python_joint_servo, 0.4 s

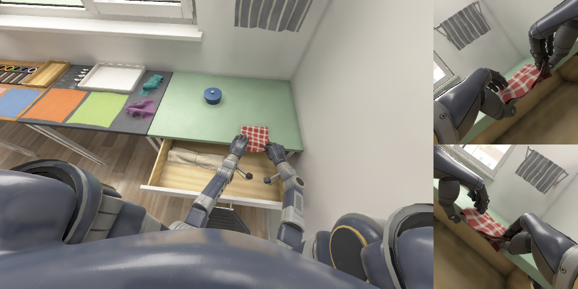R joints 8 -6 13 71 107 -43 -118, 501 -212 812, 66 24 -71, 67 24 70, 0, tips 14 37 126, 19 52 126, 4 51 126, -13 47 121, -28 49 109. L joints 84 -22 -95 58 -12 18 -12, 509 -95 807, 64 -23 -73, -68 25 -69, 51, tips 15 -14 125, 21 -80 125, 4 -80 125, -13 -80 121, -28 -82 109. Torso joints 662. Base. Head 7 60. Camera 98 7 1506, 49 6 -87, 12 -99 0
right.servo_j([0.138, -0.101, 0.233, 1.241, 1.860, -0.753, -2.053])
right.gripper.move(0.000)
right.move_thumb(0.014, 0.037, 0.126)
right.move_index(0.019, 0.052, 0.126)
right.move_middle(0.004, 0.051, 0.126)
right.move_ring(-0.013, 0.047, 0.121)
right.move_little(-0.028, 0.049, 0.109)
left.servo_j([1.469, -0.389, -1.666, 1.007, -0.216, 0.322, -0.201])
left.gripper.move(0.051)
left.move_thumb(0.015, -0.014, 0.125)
left.move_index(0.021, -0.080, 0.125)
left.move_middle(0.004, -0.080, 0.125)
left.move_ring(-0.013, -0.080, 0.121)
left.move_little(-0.028, -0.082, 0.109)
torso.move(0.662)
base.move(0.000, 0.000, 0.000)
head.move(0.119, 1.049)

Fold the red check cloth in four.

right.servo_j([0.138, -0.100, 0.233, 1.238, 1.859, -0.752, -2.053])
right.move_thumb(0.017, 0.061, 0.117)
right.move_index(0.020, 0.039, 0.121)
right.move_middle(0.005, 0.044, 0.123)
left.servo_j([1.609, -0.388, -1.777, 0.832, -0.259, 0.584, -0.169])
left.gripper.move(0.044)
left.move_thumb(0.015, -0.019, 0.123)
left.move_index(0.021, -0.077, 0.125)
left.move_middle(0.004, -0.078, 0.125)
left.move_ring(-0.013, -0.074, 0.121)
left.move_little(-0.027, -0.076, 0.109)
